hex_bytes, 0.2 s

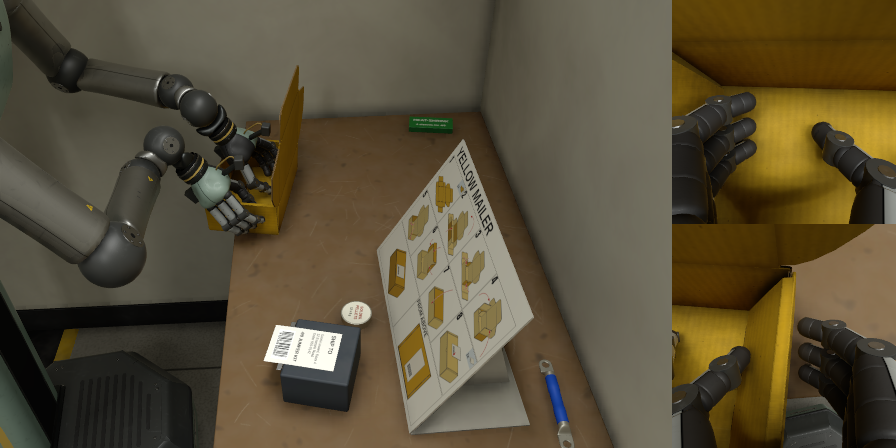R -195 898 1055, 63 78 1, 3 0 -100, 40, tips 0 -38 145, 23 20 147, 0 20 147, -23 19 147. L -167 914 1209, 56 83 6, -13 16 -98, 47, tips 0 33 145, 23 -32 147, 0 -32 147, -23 -31 146. Base. Camera 942, -1 66 75, 100 2 0

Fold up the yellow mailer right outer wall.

7D88177E87A37D787BBA48007EE8088007DB8008007DB8008007DB800800800800800800800A07800800800800800800800800800800800800800800800
